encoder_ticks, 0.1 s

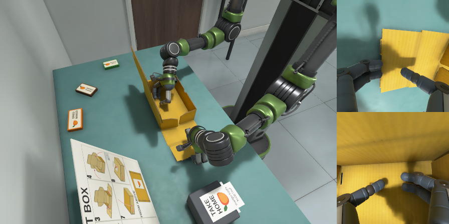R joints -10 -1 97 48 -66 82, 548 -55 12, 46 14 -88, 2 -99 -15, 30, tips 0 -24 130, 12 23 130, -12 24 130. L joints 15 13 84 51 -108 84, 524 231 17, -1 -19 -98, -5 -98 19, 34, tips 0 24 130, 12 -28 132, -12 -28 132. Torso joints 614. Base. Camera 771 521 714, -27 -56 -78, -91 41 2
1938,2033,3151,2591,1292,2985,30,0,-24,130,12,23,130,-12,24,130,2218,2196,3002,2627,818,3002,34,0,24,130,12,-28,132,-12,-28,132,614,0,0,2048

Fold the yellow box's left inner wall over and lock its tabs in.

1947,2034,3120,2620,1305,2949,39,0,-24,130,12,23,130,-12,40,140,2206,2196,3045,2642,799,3047,18,0,24,130,12,-19,130,-12,-19,130,613,0,0,2048
